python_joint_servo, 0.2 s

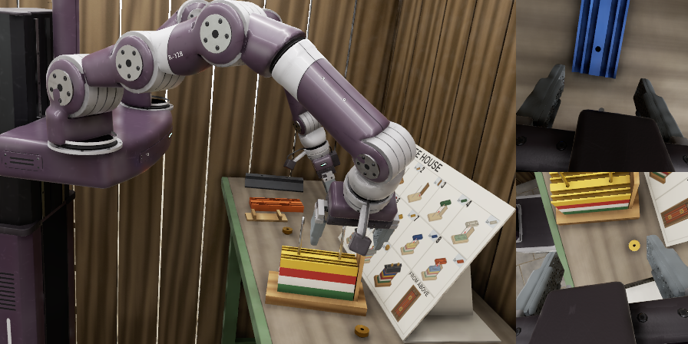R joints 25 68 -12 68 -149 -78 46, 542 -285 202, -6 58 -81, 99 11 0, 94. L joints 16 45 34 76 -72 -4 66, 564 319 61, 44 6 -90, 15 -99 0, 78. Torso joints 814. Base. Camera 440 -1078 555, -6 95 -31, 99 10 9
right.servo_j([0.428, 1.179, -0.202, 1.187, -2.603, -1.356, 0.811])
right.gripper.move(0.094)
left.servo_j([0.281, 0.788, 0.599, 1.320, -1.265, -0.065, 1.147])
left.gripper.move(0.078)
torso.move(0.814)
base.move(0.000, 0.000, 0.000)

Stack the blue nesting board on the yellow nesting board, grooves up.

right.servo_j([0.427, 1.181, -0.203, 1.184, -2.603, -1.358, 0.812])
left.servo_j([0.282, 0.784, 0.609, 1.312, -1.262, -0.065, 1.145])
